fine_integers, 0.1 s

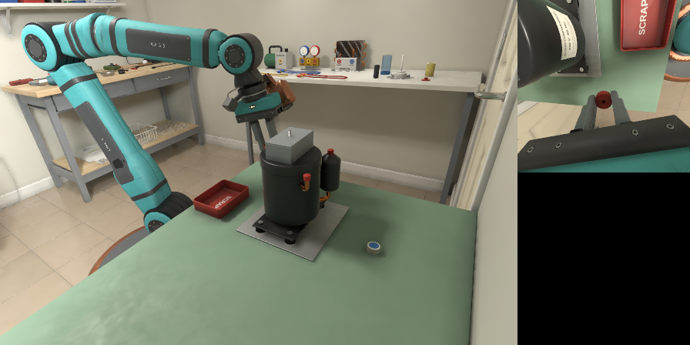R 417 -28 125, 23 -2 -97, -95 20 -23, 26. Camera 572 -703 407, -24 86 -46, 97 23 -7
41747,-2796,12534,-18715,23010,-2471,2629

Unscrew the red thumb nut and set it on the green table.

41235,-2433,6457,-16633,26134,-462,2038
